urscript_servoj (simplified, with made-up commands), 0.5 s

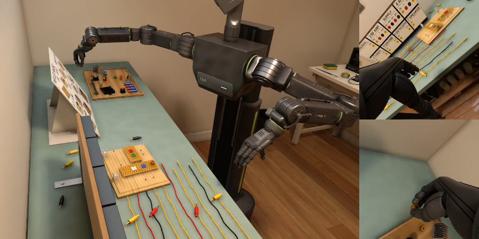R joints 106 98 -107 71 57 -67 59, 338 -768 107, 1 0 -100, 20 -98 0, 8, tips 12 28 105, 20 48 105, 5 50 106, -8 35 47, -18 35 43. L joints 130 109 -125 131 83 -64 0, 378 360 117, 0 0 -100, -91 42 0, 81, tips 13 10 103, 18 -89 104, 3 -90 105, -11 -90 102, -24 -88 86. Torso joints 645. Base. Camera 1133 705 679, -66 -58 -48, -69 72 8
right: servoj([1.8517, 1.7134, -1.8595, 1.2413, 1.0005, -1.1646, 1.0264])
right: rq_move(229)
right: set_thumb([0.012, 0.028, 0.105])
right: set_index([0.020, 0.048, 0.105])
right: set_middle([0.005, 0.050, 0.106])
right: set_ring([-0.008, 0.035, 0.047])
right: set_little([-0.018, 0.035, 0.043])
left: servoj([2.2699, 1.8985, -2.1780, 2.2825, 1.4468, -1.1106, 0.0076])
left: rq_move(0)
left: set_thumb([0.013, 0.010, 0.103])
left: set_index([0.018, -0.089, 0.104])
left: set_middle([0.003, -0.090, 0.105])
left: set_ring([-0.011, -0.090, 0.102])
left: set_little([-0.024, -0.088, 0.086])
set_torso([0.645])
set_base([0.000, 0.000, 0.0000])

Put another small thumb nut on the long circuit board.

right: servoj([1.8386, 1.8662, -1.8317, 1.8929, 0.9476, -1.2170, 1.0453])
right: rq_move(255)
right: set_thumb([0.012, 0.044, 0.100])
right: set_index([0.019, 0.042, 0.103])
right: set_middle([0.005, 0.040, 0.101])
right: set_ring([-0.009, 0.036, 0.046])
left: servoj([2.2703, 1.8987, -2.1768, 2.2827, 1.4477, -1.1116, 0.0076])
